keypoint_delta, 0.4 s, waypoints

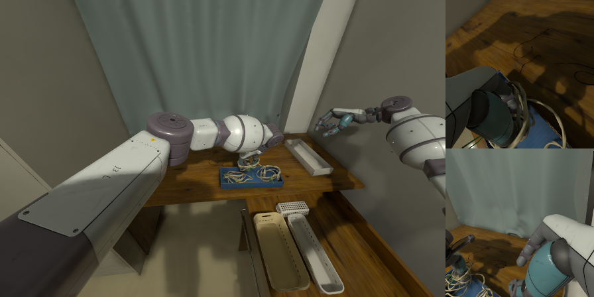R 480 349 636, -66 74 -12, -36 -16 92, 13, tips 22 34 153, 23 82 155, 9 54 92. L 156 575 622, 21 98 0, 95 -20 -24, 0, tips 22 -50 152, 30 -70 154, 6 -68 154. Base. Head 0 36. Camera 750, 0 58 81, 100 0 0

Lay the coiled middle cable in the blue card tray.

R500500500500500500500500500t500500500i500501500m500499500 L500498500505499499496501501t499503501i500498501m500499501 B499500500
